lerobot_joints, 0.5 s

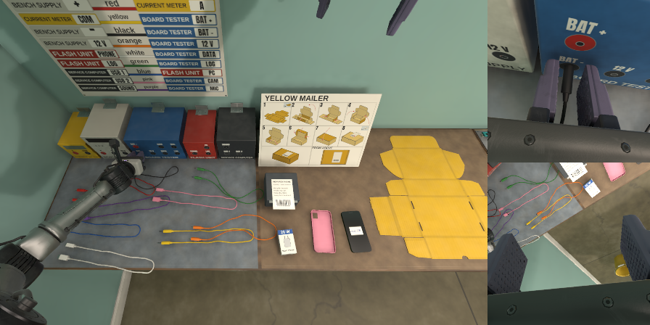R joints 126 -8 -125 38 -39 98 -142, 613 25 643, 0 0 -100, 0 -100 0, 94. L joints -13 46 -4 84 -7 -24 -115, 439 602 63, 76 37 -54, 43 -90 0, 22. Torso joints 492. Base. Camera 219 28 823, 43 21 -88, 43 -90 0
{"right_j1.pos": 125.6, "right_j2.pos": -8.1, "right_j3.pos": -124.7, "right_j4.pos": 37.6, "right_j5.pos": -38.8, "right_j6.pos": 97.6, "right_j7.pos": -142.1, "right_grip.pos": 100, "left_j1.pos": -13.3, "left_j2.pos": 46.3, "left_j3.pos": -3.6, "left_j4.pos": 83.6, "left_j5.pos": -7.1, "left_j6.pos": -24.4, "left_j7.pos": -115.2, "left_grip.pos": 23, "t1.pos": 491.7, "forward.pos": 0.0, "left.pos": 0.0, "turn_left.pos": 0.0}

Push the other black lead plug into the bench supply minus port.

{"right_j1.pos": 125.5, "right_j2.pos": -8.2, "right_j3.pos": -124.7, "right_j4.pos": 37.4, "right_j5.pos": -38.8, "right_j6.pos": 97.6, "right_j7.pos": -142.2, "right_grip.pos": 100, "left_j1.pos": -17.1, "left_j2.pos": 41.6, "left_j3.pos": 4.6, "left_j4.pos": 91.7, "left_j5.pos": -10.1, "left_j6.pos": -38.1, "left_j7.pos": -113.4, "left_grip.pos": 42, "t1.pos": 491.7, "forward.pos": 0.0, "left.pos": 0.1, "turn_left.pos": 0.0}
